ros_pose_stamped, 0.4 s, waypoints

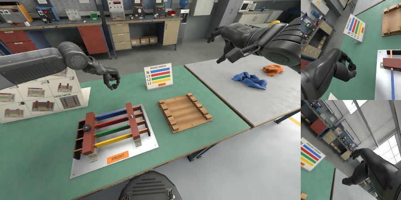R 527 -299 321, 63 -10 -77, 76 24 60, 79, tips 15 0 125, 24 94 125, 7 94 125, -10 40 66, -22 39 59. L 548 158 138, 1 0 -100, -80 59 -1, 13, tips 15 -27 124, 16 -66 125, 7 -45 63, -10 -43 56, -22 -42 51. Base. Camera 117 -6 482, 68 -5 -74, -6 -100 0
right_pose: {position: {x: 0.5272, y: -0.2991, z: 0.3210}, orientation: {x: 0.592, y: 0.730, z: 0.171, w: 0.295}}
right_gripper: {position: 0.0788}
right_thumb: {thumb_x: 0.0146, thumb_y: 0.0001, thumb_z: 0.1246}
right_index: {index_x: 0.0236, index_y: 0.0937, index_z: 0.1254}
right_middle: {middle_x: 0.0066, middle_y: 0.0941, middle_z: 0.1254}
right_ring: {ring_x: -0.0097, ring_y: 0.0403, ring_z: 0.0657}
right_little: {little_x: -0.0216, little_y: 0.0394, little_z: 0.0593}
left_pose: {position: {x: 0.5478, y: 0.1580, z: 0.1384}, orientation: {x: -0.450, y: 0.893, z: -0.001, w: 0.006}}
left_gripper: {position: 0.0135}
left_thumb: {thumb_x: 0.0152, thumb_y: -0.0272, thumb_z: 0.1240}
left_index: {index_x: 0.0157, index_y: -0.0661, index_z: 0.1252}
left_middle: {middle_x: 0.0067, middle_y: -0.0453, middle_z: 0.0628}
left_ring: {ring_x: -0.0100, ring_y: -0.0431, ring_z: 0.0558}
left_little: {little_x: -0.0218, little_y: -0.0420, little_z: 0.0512}
base: {forward: 0.0000, left: 0.0000, turn_left: 0.000}

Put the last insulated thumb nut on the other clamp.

right_pose: {position: {x: 0.5273, y: -0.2990, z: 0.3211}, orientation: {x: 0.592, y: 0.730, z: 0.171, w: 0.295}}
right_gripper: {position: 0.0789}
right_thumb: {thumb_x: 0.0147, thumb_y: 0.0002, thumb_z: 0.1247}
right_index: {index_x: 0.0236, index_y: 0.0939, index_z: 0.1253}
right_middle: {middle_x: 0.0066, middle_y: 0.0943, middle_z: 0.1254}
right_ring: {ring_x: -0.0098, ring_y: 0.0403, ring_z: 0.0658}
right_little: {little_x: -0.0214, little_y: 0.0394, little_z: 0.0594}
left_pose: {position: {x: 0.4409, y: 0.0946, z: 0.1383}, orientation: {x: -0.248, y: 0.969, z: 0.000, w: 0.002}}
left_gripper: {position: 0.0000}
left_thumb: {thumb_x: 0.0161, thumb_y: -0.0407, thumb_z: 0.1204}
left_index: {index_x: 0.0174, index_y: -0.0522, index_z: 0.1213}
left_middle: {middle_x: 0.0067, middle_y: -0.0450, middle_z: 0.0627}
left_ring: {ring_x: -0.0101, ring_y: -0.0434, ring_z: 0.0556}
left_little: {little_x: -0.0214, little_y: -0.0420, little_z: 0.0512}
